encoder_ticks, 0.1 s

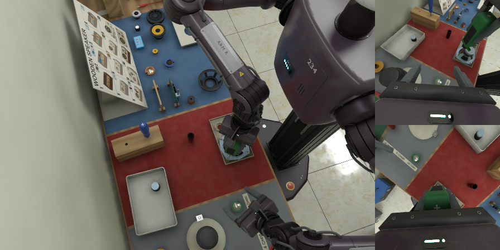R joints 100 3 -110 120 -63 -13 -22, 302 67 196, 15 16 -98, 73 -69 0, 42. L joints -41 59 27 127 -61 6 -143, 350 239 197, 29 -64 -71, -91 -42 1, 84. Torso joints 815. Base. Camera 513 323 1149, -9 -36 -93, -96 29 -3
3190,2084,795,3419,1331,1903,1801,42,1582,2716,2360,3491,1350,2116,425,84,815,0,0,2048

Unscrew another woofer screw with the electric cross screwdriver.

3179,2079,782,3411,1340,1891,1792,29,1581,2715,2360,3490,1351,2116,423,84,815,0,0,2048
